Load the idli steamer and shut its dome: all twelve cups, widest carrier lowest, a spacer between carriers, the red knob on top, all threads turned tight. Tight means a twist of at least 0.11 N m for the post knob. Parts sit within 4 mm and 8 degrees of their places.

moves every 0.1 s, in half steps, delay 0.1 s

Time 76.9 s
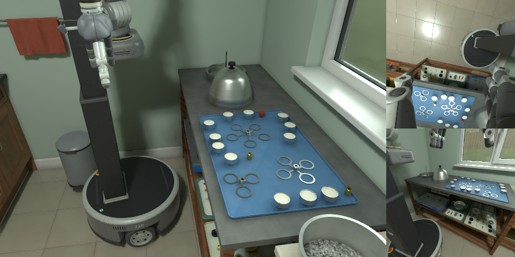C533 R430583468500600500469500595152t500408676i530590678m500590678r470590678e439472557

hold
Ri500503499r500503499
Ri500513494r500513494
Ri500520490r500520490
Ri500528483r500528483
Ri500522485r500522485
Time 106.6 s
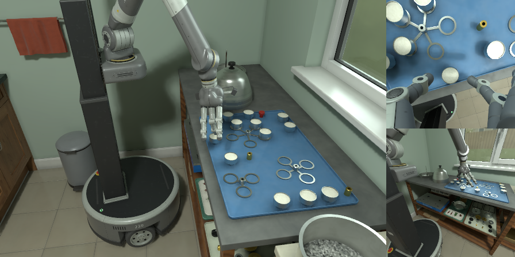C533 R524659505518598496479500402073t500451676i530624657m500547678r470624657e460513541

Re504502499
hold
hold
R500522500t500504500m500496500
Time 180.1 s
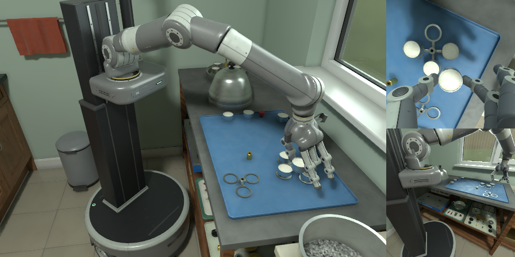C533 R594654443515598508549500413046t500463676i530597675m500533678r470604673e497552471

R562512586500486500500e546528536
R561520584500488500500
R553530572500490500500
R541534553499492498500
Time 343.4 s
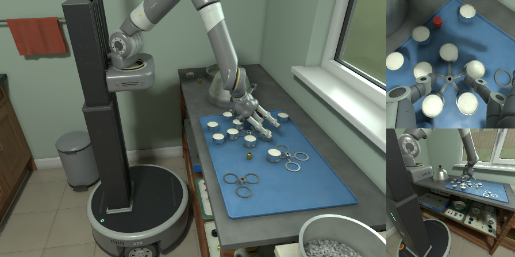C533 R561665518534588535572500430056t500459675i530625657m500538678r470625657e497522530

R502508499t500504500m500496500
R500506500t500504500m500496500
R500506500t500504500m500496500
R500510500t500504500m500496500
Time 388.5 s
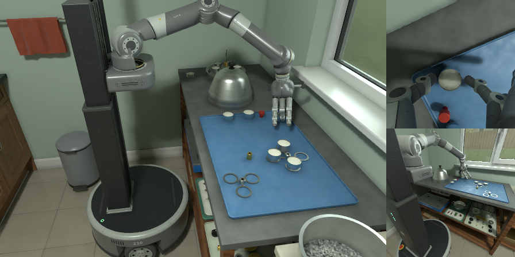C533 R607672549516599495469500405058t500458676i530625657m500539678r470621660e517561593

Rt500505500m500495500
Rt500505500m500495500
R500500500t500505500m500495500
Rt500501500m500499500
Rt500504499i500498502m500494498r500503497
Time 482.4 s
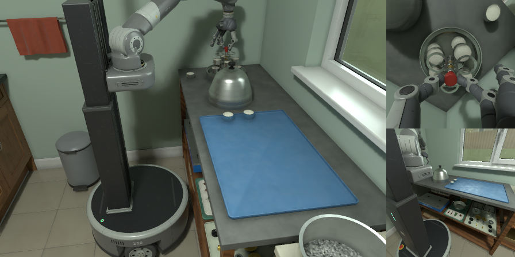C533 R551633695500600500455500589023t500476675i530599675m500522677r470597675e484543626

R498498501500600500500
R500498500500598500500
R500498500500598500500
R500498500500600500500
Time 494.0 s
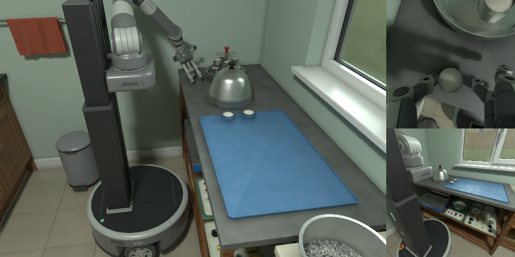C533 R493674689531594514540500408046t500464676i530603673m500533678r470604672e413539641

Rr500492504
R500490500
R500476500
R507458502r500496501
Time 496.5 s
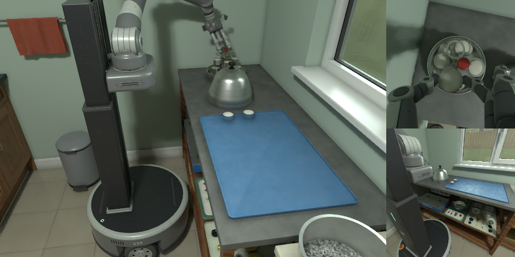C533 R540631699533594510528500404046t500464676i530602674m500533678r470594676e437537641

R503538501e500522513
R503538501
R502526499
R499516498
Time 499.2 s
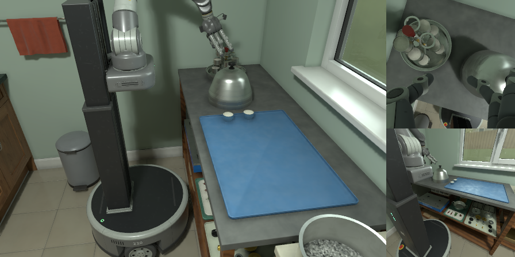C533 R533621647529595514540501408073t500451676i530621660m500547678r470622660e433503608

R485504392495482504500e521458419
R488510394496482506500e525466424
R492514394496482506500i500503497e528474432
R497520394498480505500e529482440
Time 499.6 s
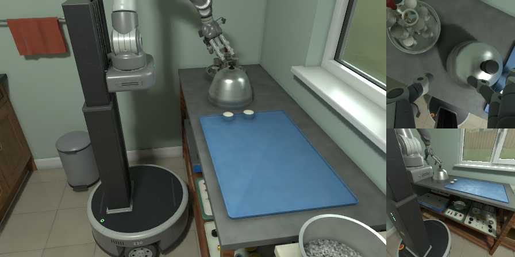C533 R529623620524596515554500416073t500451676i530621660m500547678r470622660e438495590

R499526396498480505500
R504530396495480504500i500503497
R508532403495480504500e538504492
R510534408495482504500e544508505
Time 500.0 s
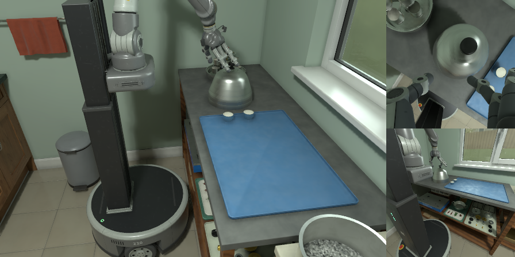C533 R530629598518597517567500426073t500451676i530620661m500547678r470622660e446494583

R512538412495482504500i500503497e554512507
R516540413497482503500e560516507
R519542414496484501500i500503497
R521546415496484501500i500503497
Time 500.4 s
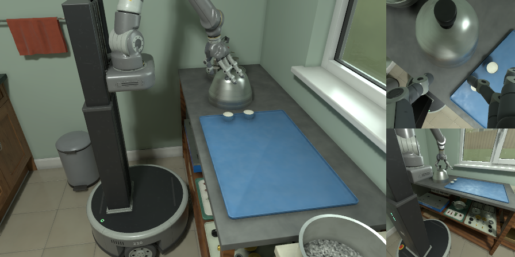C533 R533637581514598517575501434073t500451676i530619662m500547678r470622660e459497584

R523550414496484501500i500506494
R529554412496484501500
R527558419496484501500
R523560431496488501500
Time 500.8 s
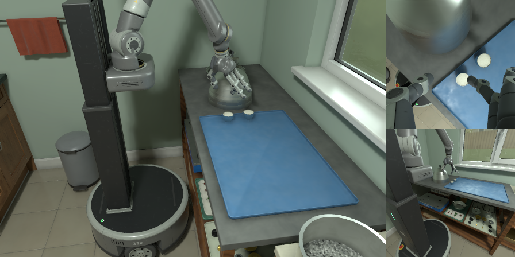C533 R539650560510598516584500445073t500451676i530619662m500547678r470622660e479506581

R519554448498492501500
R512542470497494499500
R504528488497496499500
hold
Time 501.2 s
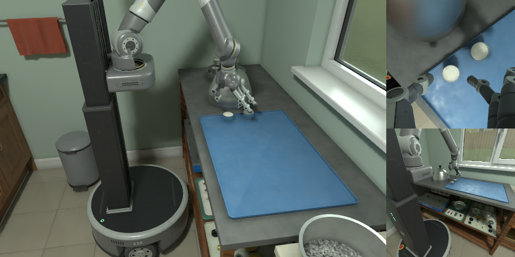C533 R542660553508598515587500450073t500451676i530619662m500547678r470622660e490512578

R500502500
hold
hold
R500520500t500505500m500495500r500503497e516514503
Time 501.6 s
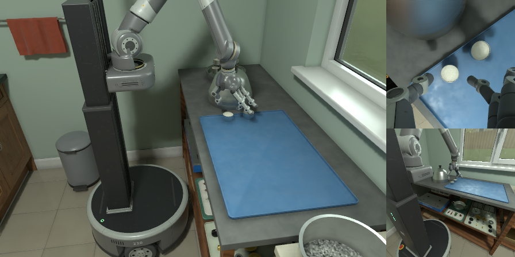C533 R542660553509599515587500450073t500451676i530619662m500547678r470622660e490512578

R499542498e530526501
R501548497t500505500m500495500
R502542499t500505500m500495500
R500530500t500505500m500495500
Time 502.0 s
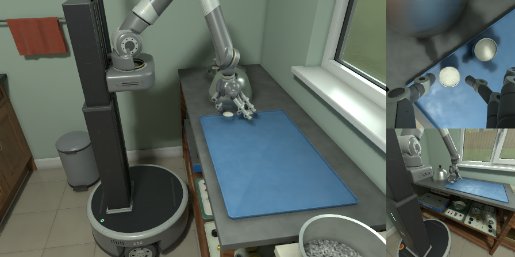C533 R542671552508599515587500450061t500456676i530619662m500541678r470621661e496518577

R500522500t500505500m500495500
R500510500t500505500m500495500
Rt500505500m500495500
Rt500506500m500495500
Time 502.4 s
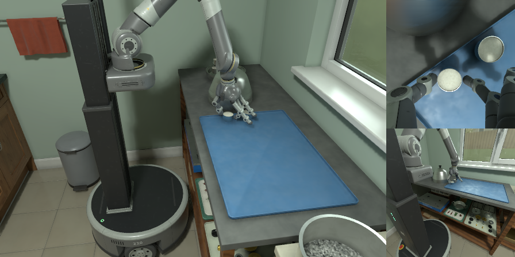C533 R542673552509599515587500450052t500461676i530619662m500536678r470621661e498520577

R500500500t500506500m500495500
Rt500502499m500497499
Rt500505499i500504497m500491498r500502498
Rt500508498i500499500m500486496r500498502
Rt500510498i500495504m500484496r500494505
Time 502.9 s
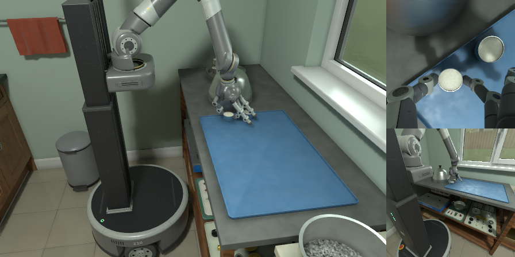C533 R542673552509599515587500450047t500463676i530620661m500533678r470619662e498520577

R500496500t500511497i500492506m500484496r500493506
R503480501i500492506r500492506
R506458504i500492505r500494504
R514436514i500492505r500495503
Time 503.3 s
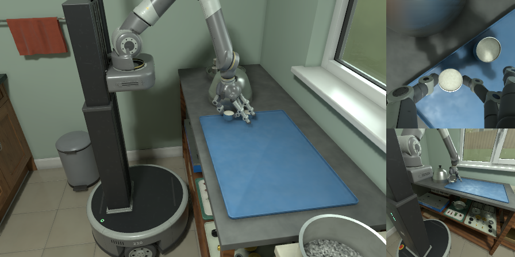C533 R543668553509598515587500450046t500464676i530610668m500533678r470611668e495517578

R524420523i500492505r500496503
R536414533t500510498i500492505r500495503
R544416543
R548422553i500496502r500499501e464486535
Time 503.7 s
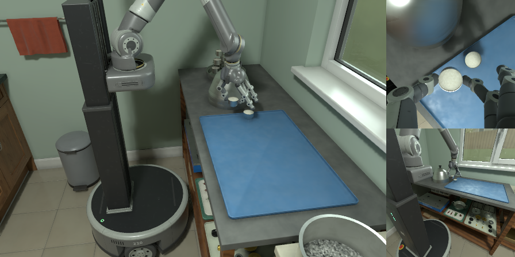C533 R551648561509598515586500450046t500464676i530601674m500533678r470604672e485510583

R549428561r500498501
R547434568500502500500
R546440572i500498501r500499500
R542446578500502500500r500499500
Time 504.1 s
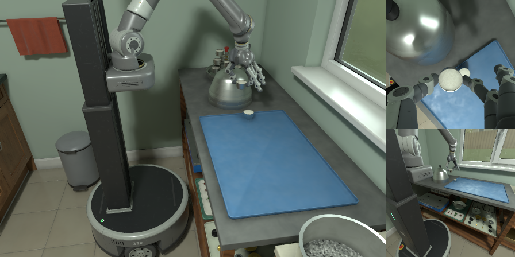C533 R560635574509599515586500449046t500464676i530599675m500533678r470603673e478508590

R540450583500502500500r500498501
R536456589500502500500r500496502
R533460592e491512538
R528464596502502499500e491514540
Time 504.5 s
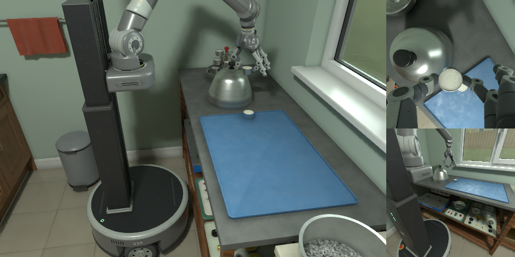C533 R569624597509599514585500447046t500464676i530598675m500533678r470600674e476510597

R522468599502504499500i500499500r500497501
R517474601
R513476602500502500500
R508480602500502500500i500498501r500497501
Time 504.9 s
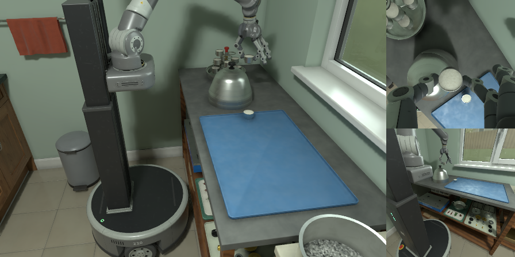C533 R572618619509599514584500445046t500464676i530597676m500533678r470597675e474514606

R505482603502504499500
R501486604e491526540
R499488605502502499500e490528542
R493492605502502499500
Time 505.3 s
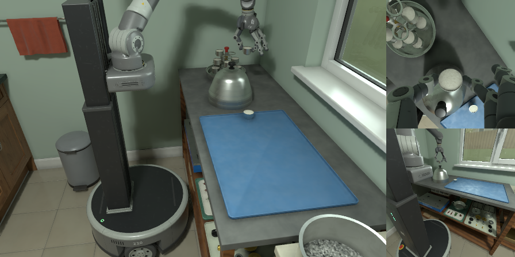C533 R572615642510599514582500443046t500464676i530595677m500533678r470595676e472520614

R490494604500504500500
R489496602
R486500606502502499500
R484502604502502499500
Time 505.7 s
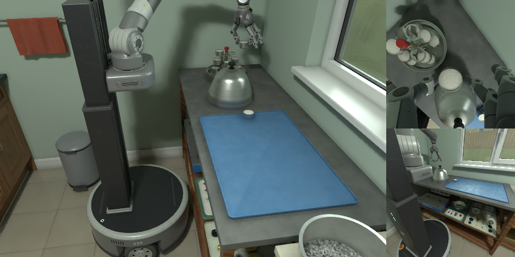C533 R570615663510599513581500442046t500464676i530595677m500533678r470594676e471526622

R481504603502502499500
R480508601502502499500
R479514602502502499500e499550537
R478522600502502499500
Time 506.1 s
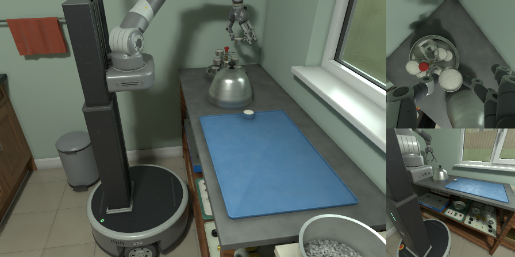C533 R564617688510599513580500440046t500464676i530595677m500533678r470594676e471537630

R477532592502502499500
R482546567502502499500
R490554540
R496548518
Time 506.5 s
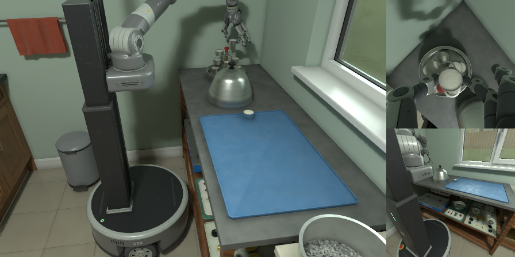C533 R561628701510599513579500439046t500464676i530595677m500533678r470594676e473548636

R500534504
R499516498
hold
hold
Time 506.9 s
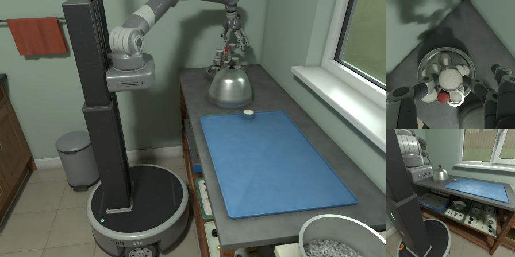C533 R561631702510598514579500439046t500464676i530595677m500533678r470594676e473549637

R497518499
R497536497
R497538499
R500526500
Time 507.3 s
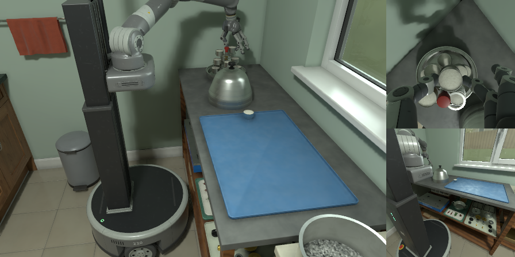C533 R560637701510598514579500439046t500464676i530595677m500533678r470594676e472551638

R499516498
R499508498
R500502500
hold
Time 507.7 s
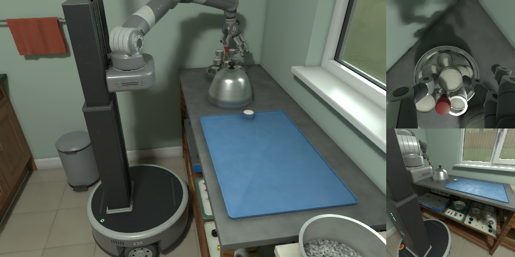C533 R560640701510598514579500439046t500464676i530595677m500533678r470594676e473552638

hold
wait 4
R500500500t500506499m500491498
Rt500501500m500499500
Rt500499500m500501500
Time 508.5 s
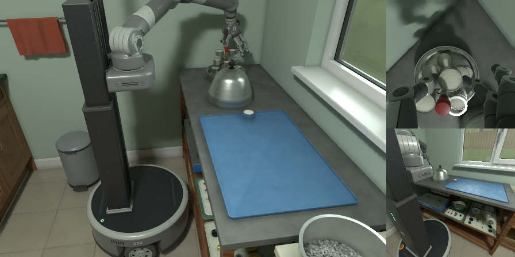C533 R560640701511598514579500439047t500463676i530595677m500534678r470594676e473552638

R500496500t500497500m500502500
R500486500t500496500m500503500
R499474498t500493500i500507496m500507500r500507497
R499450498t500489500i500517491m500512500r500518490
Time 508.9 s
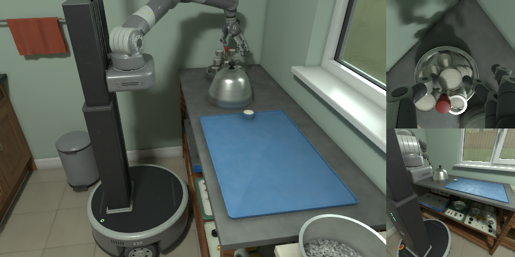C533 R560637701511598514579500439055t500459676i530596676m500538678r470596676e472550637

R500432496i500517490m500510500r500520489
R504430471i500516489r500518488e489464487
R508442441i500513490r500513490
R511460417i500512491r500509493
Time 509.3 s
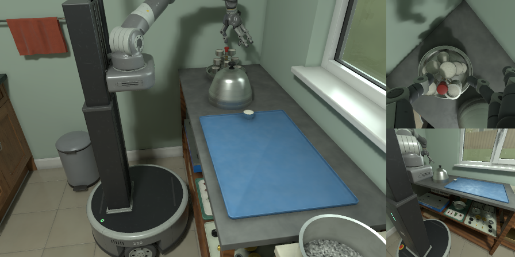C533 R561623695511598514579500439073t500451676i530616664m500547678r470618662e470542634

R516472400i500508494r500506495
R518482395
R519484397i500501499
R521486396r500501499
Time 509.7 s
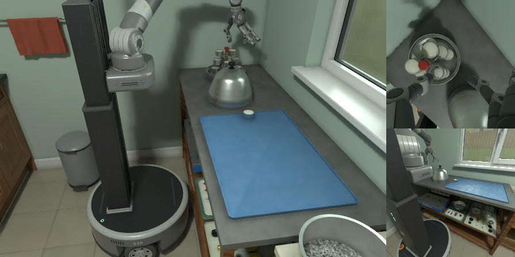C533 R565618673511598515579500439073t500450676i530624657m500547678r470624658e468529626

R520488394e503466469
R518490395i500502498
R519494397
R520496394498498501500
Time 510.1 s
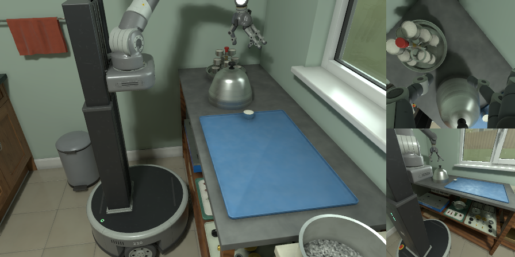C533 R570616650511598515579500439074t500450676i530623659m500547678r470624657e470521618

R517500393498496501500
R514504394498494501500
R512510395498492501500
R510514396500488500500e520486463
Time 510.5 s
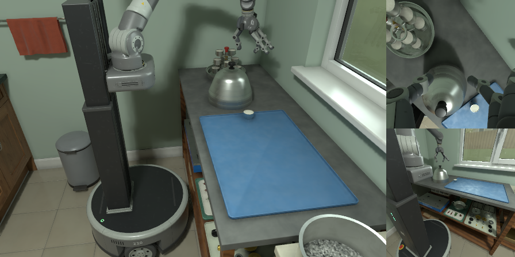C533 R573618624510598515583500444074t500450676i530623659m500547678r470625657e474516609

R507518395500486500500e521488464
R504522396500486500500
R502528397498486501500
R498534398498486501500
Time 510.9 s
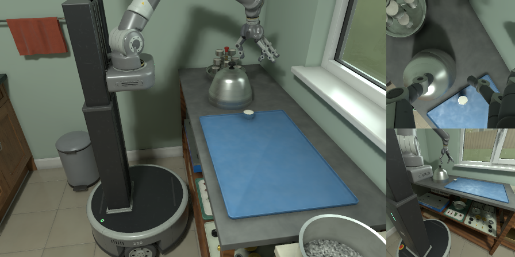C533 R574623601508598516589500454074t500450676i530623659m500547678r470625657e479514600

R495538401500484500500
R492544405500484500500
R490548405500486500500
R488554411500486500500e533512468
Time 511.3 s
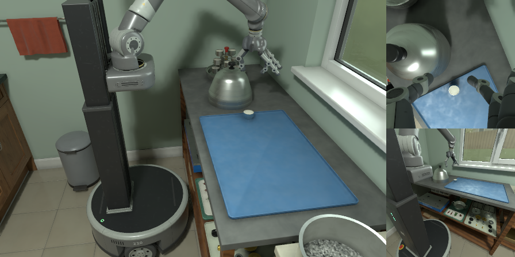C533 R573633580506598517594500465074t500450676i530623659m500547678r470625657e486514590

R485560414498486501500
R484566418497486499500
R483572425499488498500
R484574440500490500500
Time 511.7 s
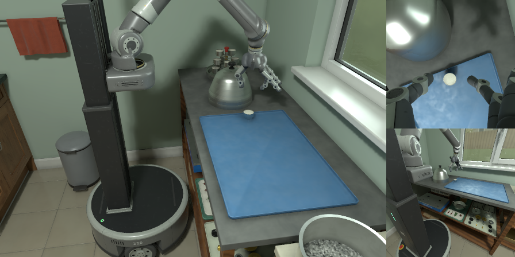C533 R570646564505598517597500474074t500450676i530623659m500547678r470625657e494518583

R488572457500492500500
R493558477500494500500
R496540489
R499520496
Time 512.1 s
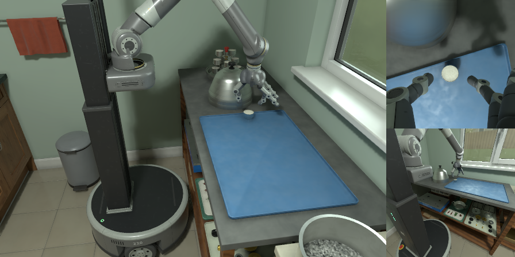C533 R568659558503598517598501479074t500450676i530623659m500547678r470625657e501524579

R499506498
hold
hold
R502522499t500504500i500502498m500496500
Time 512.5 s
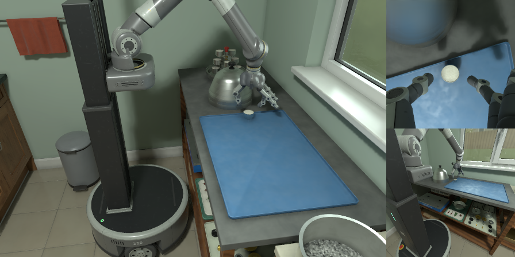C533 R568661557504598517598500479073t500450676i530623659m500547678r470625657e502524578

R502544499t500505500m500495500e520528503
R501548497t500505500m500495500e521530505
R500540500t500505500m500495500e517522500
R498530501t500505500m500495500
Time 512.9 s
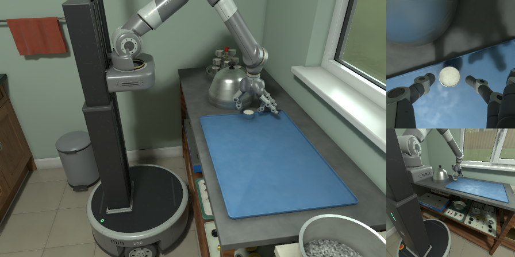C533 R568671557503598517598501478062t500456676i530622659m500541678r470625657e506530579

R500522500t500505500m500495500
R502512499t500505500m500495500
Rt500505500m500495500
Rt500505500m500495500
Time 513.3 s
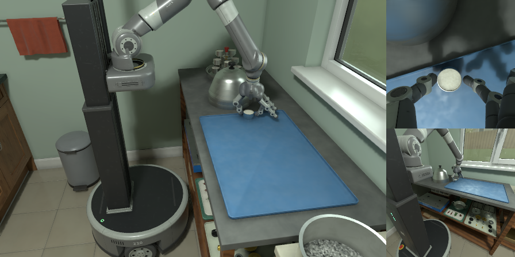C533 R568673557503598517598500478051t500461676i530622659m500536678r470625657e508532578

Rt500505500m500495500
Rt500501500m500494500
Rt500503499i500502498m500494499r500499501
Rt500507498i500498501m500489497r500494505
Rt500511497i500494505m500485495r500493506
R500496500i500492506r500492506
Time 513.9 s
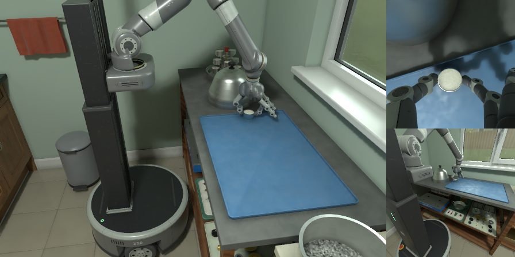C533 R568673557504598517598500478046t500463676i530617664m500533678r470620661e507532578

R501478502t500512498i500494505m500485496r500492506
R502454506i500496503r500492506
R506430517t500511498i500498501r500492505
R511414528r500492505
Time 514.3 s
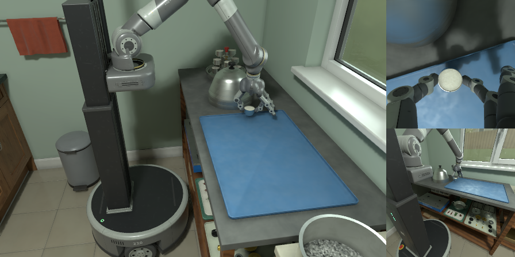C533 R569664559504598517598500478046t500464676i530610669m500533678r470611668e503526579

R516410543i500499501r500492505
R519414555i500496502r500492505
R521422567r500492505e464478535
R522428575e467484538
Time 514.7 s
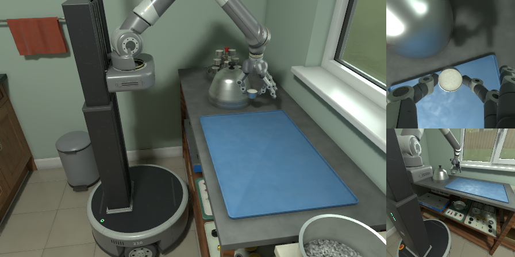C533 R573643573504598517598500478046t500464676i530604672m500533678r470600674e494519585

R520436582i500495502
R518442587i500495503r500499500
R513450591i500494503
R510456595
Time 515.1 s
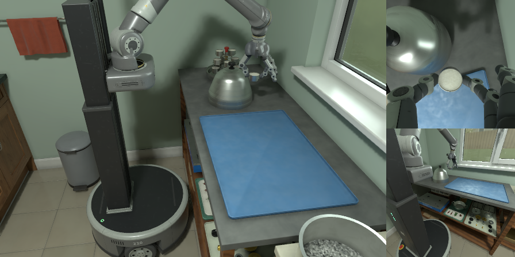C533 R576631592504599517598500478046t500464676i530599675m500533678r470598675e488517592

R505460599r500498501
R501466600i500497501r500497501
R496472602500502500500e477504541
R488478603e476506543
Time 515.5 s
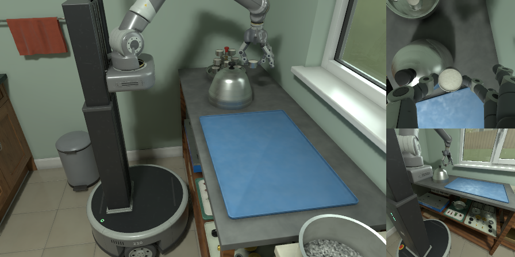C533 R576624612504599517597500478046t500464676i530595676m500533678r470595676e483517600

R481484603e474506538
R479490602e475508535
R474494602e475508535
R470498601e473508536
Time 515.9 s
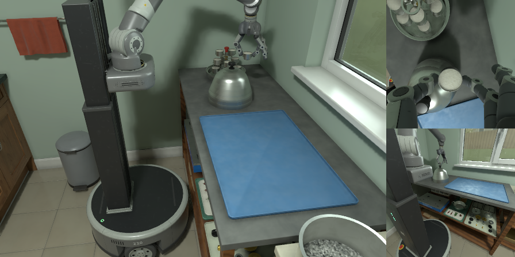C533 R571622634504599516597500477046t500464676i530595676m500533678r470595676e478519609

R465502599502500499500e473510536
R465504599
R462508598
R460512598
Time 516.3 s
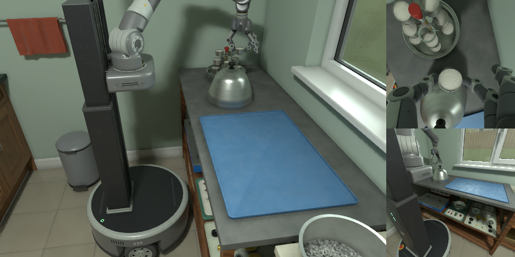C533 R563623656504599517597500477046t500464676i530595676m500533678r470595676e472521617

R461516596
R464520593
R471522582
R477524564
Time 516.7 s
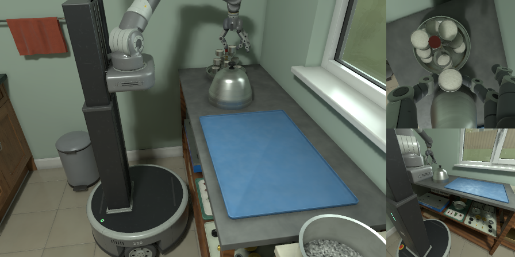C533 R555627677504599517597500477046t500464676i530595676m500533678r470595676e468527624

R486522542502502499500
R493518522
R498510507
hold
